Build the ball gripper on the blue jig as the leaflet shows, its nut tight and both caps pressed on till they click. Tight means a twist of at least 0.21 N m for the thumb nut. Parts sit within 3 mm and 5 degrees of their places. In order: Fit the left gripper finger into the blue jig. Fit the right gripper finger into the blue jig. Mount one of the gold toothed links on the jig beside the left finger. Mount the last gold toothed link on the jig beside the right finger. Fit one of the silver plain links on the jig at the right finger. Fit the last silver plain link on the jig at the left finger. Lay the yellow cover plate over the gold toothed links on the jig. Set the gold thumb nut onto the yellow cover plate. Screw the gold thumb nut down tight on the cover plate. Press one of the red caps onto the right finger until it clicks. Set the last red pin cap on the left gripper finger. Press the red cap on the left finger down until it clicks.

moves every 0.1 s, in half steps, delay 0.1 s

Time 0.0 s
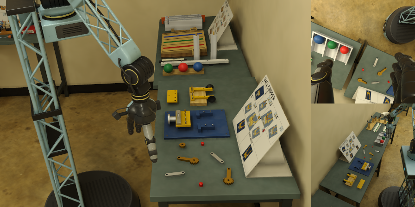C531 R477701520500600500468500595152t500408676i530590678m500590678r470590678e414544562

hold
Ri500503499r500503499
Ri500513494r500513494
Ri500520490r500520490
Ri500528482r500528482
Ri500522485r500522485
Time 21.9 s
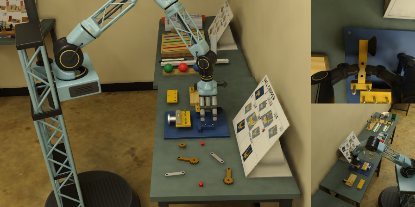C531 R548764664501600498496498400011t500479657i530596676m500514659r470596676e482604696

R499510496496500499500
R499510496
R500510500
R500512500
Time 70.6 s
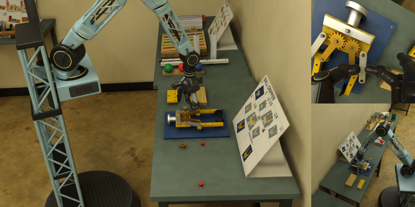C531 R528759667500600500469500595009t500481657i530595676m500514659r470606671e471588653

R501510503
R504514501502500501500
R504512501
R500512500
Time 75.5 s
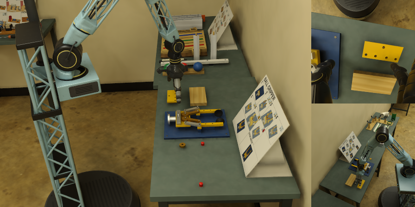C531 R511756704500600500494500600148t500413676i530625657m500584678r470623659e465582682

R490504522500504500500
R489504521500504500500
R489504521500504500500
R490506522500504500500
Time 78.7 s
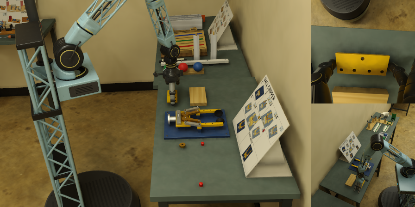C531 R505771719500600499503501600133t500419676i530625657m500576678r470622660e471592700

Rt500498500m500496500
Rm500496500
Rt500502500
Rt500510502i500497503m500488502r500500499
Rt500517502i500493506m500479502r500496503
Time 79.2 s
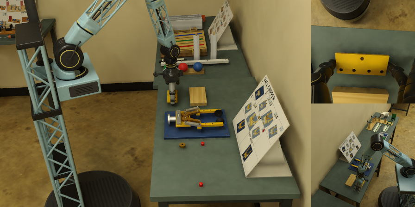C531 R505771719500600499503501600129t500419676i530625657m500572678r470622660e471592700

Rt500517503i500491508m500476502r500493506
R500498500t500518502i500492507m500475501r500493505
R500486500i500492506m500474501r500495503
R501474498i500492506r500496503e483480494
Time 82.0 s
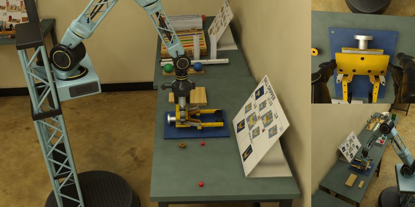C531 R516755652498600500503500600126t500422676i530595676m500571679r470595677e463582649

R500514500
R500516500
R500518500
R498518499
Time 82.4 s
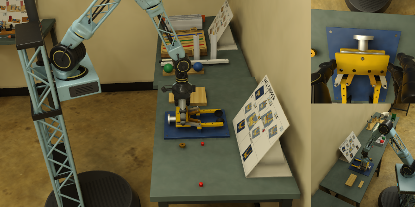C531 R516758652498600500503500600126t500422676i530595676m500571679r470595677e466584648

R498512499
hold
hold
R500500500t500509502m500487502
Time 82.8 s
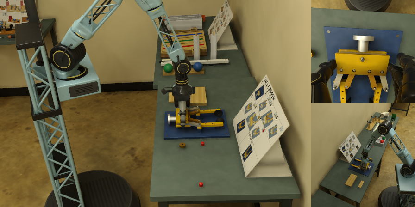C531 R516760652498600500503500600126t500421676i530595676m500571678r470595677e467586648

R500498500t500499500m500499500
R500496500m500501500
R500492500
R500476500t500499500m500501500
R500460500500504500500t500500501i500529481m500497500r500530481
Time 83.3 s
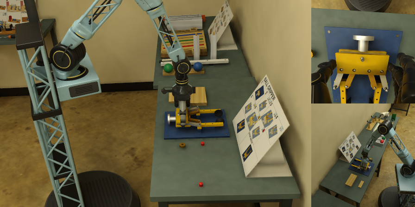C531 R516760652498600500503500600130t500419675i530595676m500573678r470595677e467585648

R499458497500516500500t500506502i500525485m500487501r500525484
R499464491500528500500t500513504i500513492m500478502r500513492
R500474481500538500500t500497500i500510492m500501500r500510492
R498480470500542500500t500497499m500505499
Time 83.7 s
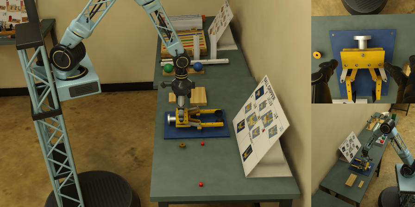C531 R516752651498600500515500599115t500423677i530618663m500562679r470617663e461580649

R498488463501544503500t500498497m500505498
R498494463501544503500t500506499m500495499
R498500463500544500500t500510499m500491499
R496502463498544499500t500511500m500489500
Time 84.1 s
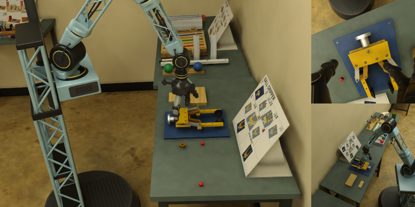C531 R515749644498600501546500589117t500423676i530624657m500563678r470624658e459579648

R496504461498544499500t500512500m500489500
R498506463500544500500t500510500m500488499
R498508463500544500500t500509500m500488494
R498508463500544500500t500509500m500488489
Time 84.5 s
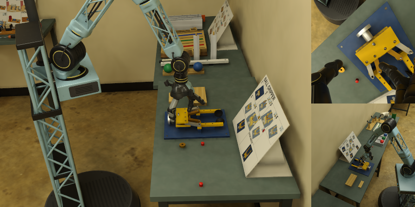C531 R515750635498600501573500569092t500435676i530624657m500550678r470624657e459579647

R498508463500544500500t500509500m500489485e511508506
R498510463498544499500t500510500m500490488e512510508
R497510465497544501500t500510499m500497493
R497512465499544502500t500510494m500497497
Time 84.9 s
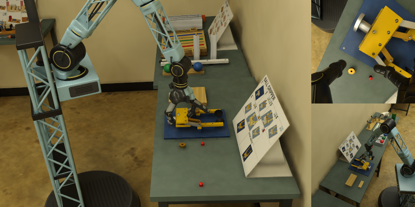C531 R514752627499600502591500541066t500445676i530624657m500535663r470624657e462581648

R498514463500544500500t500511489m500498499
R498514463498544499500t500511485
R497514465498544499500t500510486
R496516467498544499500t500508494m500497499
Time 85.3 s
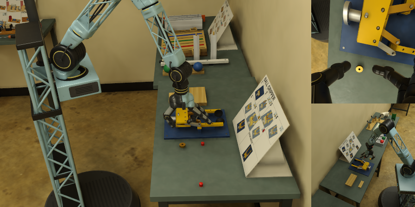C531 R514754620499600501600501508050t500459667i530624657m500532660r470624657e464584647

R496518467498544499500t500502503i500495504m500491497r500496504
R498518468498544499500t500497502i500501500m500501500r500500499
R498518470500544500500t500500498m500502501r500501499
R498520470500544500500t500502496
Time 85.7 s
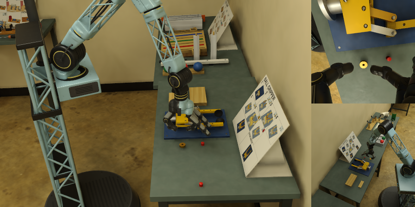C531 R513758612499600501597501475039t500464662i530622659m500526659r470622659e468587646

R500522470498542499500t500501499i500499500m500498499r500501500
R498522474498540499500t500503500i500494505m500492497r500493506
R498518482498530499500t500500499i500501500m500501500r500499500
R498512487498520499500t500502498i500502499m500501500r500501499
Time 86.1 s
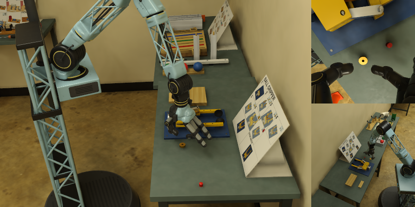C531 R513763606499600500584501445039t500465659i530622658m500528659r470624658e472592645

R499506496500510500500t500501499m500505502r500503497
R500502500i500501499m500503501r500503497
Rr500505496
Rr500505496
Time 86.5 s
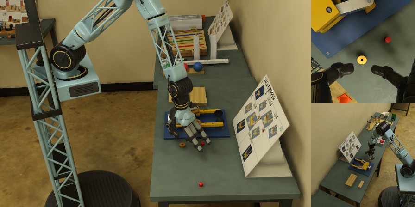C531 R512765604499600500578501437039t500467658i530625657m500530660r470618663e473593644

R500502500
R501514503498494499500r500505496
R501526503501490498500
R501534503500492500500
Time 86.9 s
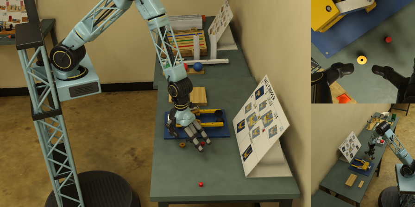C531 R512766605500600500579500439040t500467658i530624657m500531660r470623659e474594644

R498536499
R499530502
R500520500r500502498
hold
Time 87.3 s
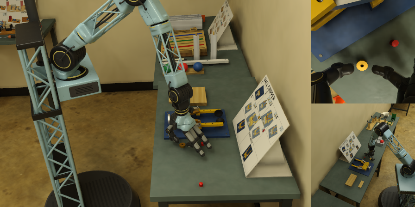C531 R513773605499600500581500441040t500467658i530625657m500531660r470623658e477599641

hold
R499500502
Rr500503497
R500500500t500502500m500498500r500502498
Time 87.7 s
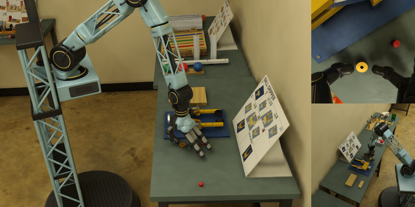C531 R512774605500600500581500441040t500467658i530625657m500531660r470623659e477600640

Rt500506500m500495500
hold
Rm500495500
Rt500503500m500495500
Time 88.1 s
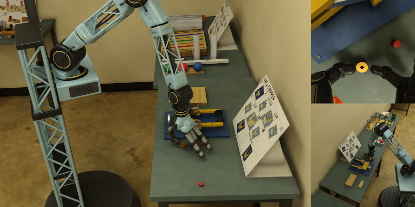C531 R512774605500600500581500441031t500472658i530625657m500527660r470622660e477600640

Rt500502500m500495500
Rt500503500m500495500
Rt500498500m500495500
Rm500495500
